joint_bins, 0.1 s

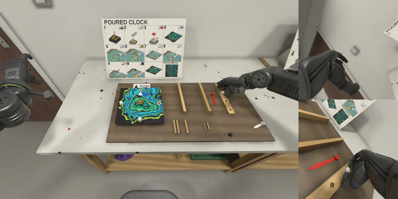R joints 97 67 -116 90 93 -33 1, 568 -366 23, 0 0 -100, 94 35 0, 13, tips 14 22 90, 14 58 92, 6 36 62, -8 34 55, -18 33 50. L joints 112 95 -123 135 -15 -61 99, 506 405 216, 77 28 -57, -54 -19 -82, 45, tips 13 0 102, 13 -79 103, 5 -37 62, -8 -34 55, -18 -33 51. Torso joints 682. Base. Head 0 50. Camera 130 0 498, 64 0 -77, 0 -100 0

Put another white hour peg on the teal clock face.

128 128 128 128 128 128 128 39 128 129 128 127 127 129 128 128 128 128 128 128 128 128 128 128 128 128 128 128 128 128 142 128 128 128 128 128 128 128 128 128 128 128 128 128 128 128 128 128 128 128 128 128
